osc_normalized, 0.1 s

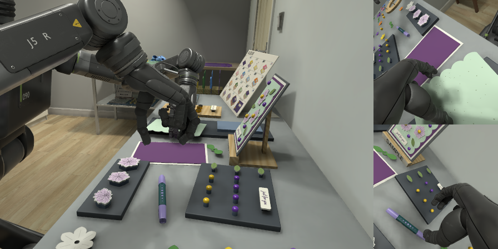R 455 -279 143, -1 0 -100, 99 15 -1, 50, tips 15 14 124, 24 79 125, 6 79 125, -10 40 66, -22 39 60. L 504 87 32, 3 9 -100, 33 94 10, 92, tips 15 6 125, 24 -100 126, 6 -100 126, -9 -40 66, -21 -39 59. Base. Camera 452 -743 325, 9 94 -32, 100 -8 3

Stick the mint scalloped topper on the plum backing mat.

[0.000, 0.000, 0.000, 0.000, 0.000, 0.000, -0.04, 0.000, 0.000, 0.000, 0.000, 0.000, 0.000, 0.000, 0.000, 0.000, 0.000, 0.000, 0.000, 0.000, 0.000, 0.000, 0.002, 0.008, -0.007, 0.032, -0.016, 0.000, -0.91, 0.000, 0.000, 0.000, 0.000, 0.000, 0.000, 0.000, 0.000, 0.000, 0.000, 0.000, 0.000, 0.000, 0.000, 0.000, 0.000, 0.000, 0.000]
